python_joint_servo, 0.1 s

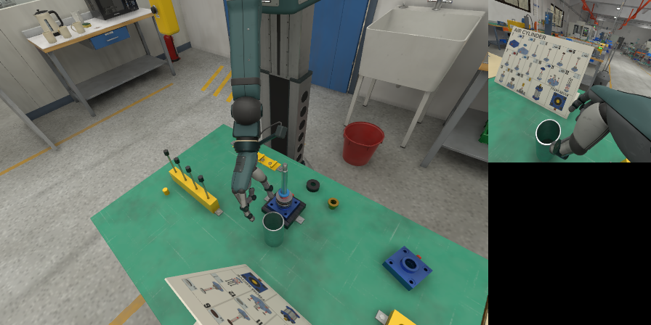R joints -36 84 62 -12 42, 627 454 150, -3 48 -88, 100 6 0, 44, tips 15 6 125, 15 87 125, 6 43 75. Torso joints 937. Base. Camera 854 680 645, -45 -52 -72, -67 73 -11
arm.servo_j([-0.629, 1.463, 1.089, -0.201, 0.739])
arm.gripper.move(0.044)
arm.move_thumb(0.015, 0.006, 0.125)
arm.move_index(0.015, 0.087, 0.125)
arm.move_middle(0.006, 0.043, 0.075)
torso.move(0.937)
base.move(0.000, 0.000, 0.000)

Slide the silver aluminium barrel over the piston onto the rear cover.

arm.servo_j([-0.632, 1.513, 1.052, -0.221, 0.741])
arm.move_index(0.015, 0.088, 0.125)
